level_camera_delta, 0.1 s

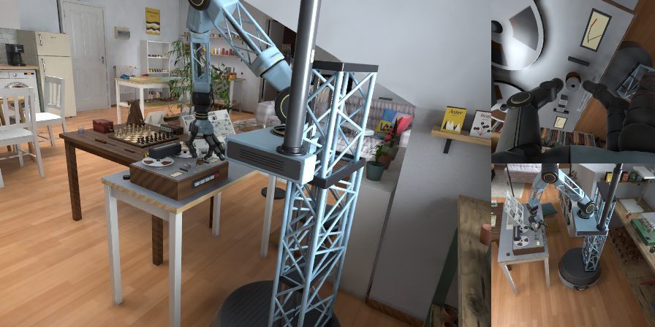R -180 481 1476, 0 100 0, 95 0 -30, 35, tips 0 -30 176, 30 122 159, 0 28 179, -30 124 157. Base. Camera 630, 3 33 95, 100 -8 0

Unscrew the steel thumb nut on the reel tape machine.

R500500500500499500498t500501500i500503498m500498500 B500500500
